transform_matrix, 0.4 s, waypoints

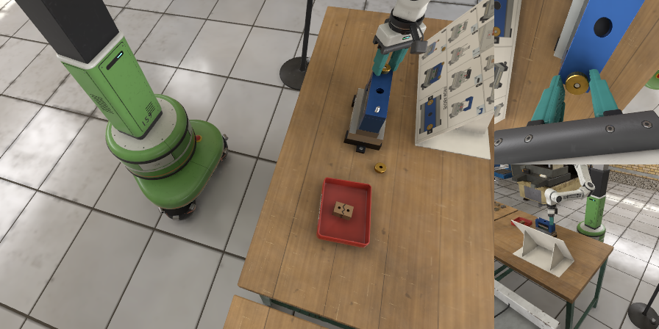R 837 179 981, 0 0 -100, -75 -67 0, 36. Base. Camera 811 -501 1561, -28 40 -87, 90 43 -8
matrix: 0.666 -0.746 0.001 0.837 -0.746 -0.666 0.000 0.179 0.001 -0.001 -1.000 0.981; gripper: 0.036
base: 0.000 0.000 0.000

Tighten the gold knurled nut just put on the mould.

matrix: 0.756 -0.655 0.002 0.838 -0.655 -0.756 0.003 0.179 0.000 -0.004 -1.000 0.980; gripper: 0.000
